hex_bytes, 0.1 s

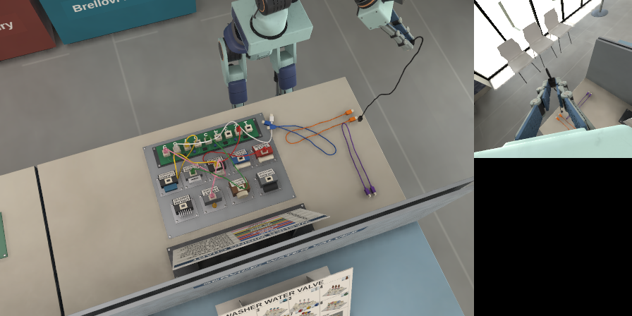R 500 960 735, 74 64 -21, -27 0 -96, 15. Base. Camera 1550, 3 93 37, 100 -3 0

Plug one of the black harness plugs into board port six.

800800800800800800FFF800800800
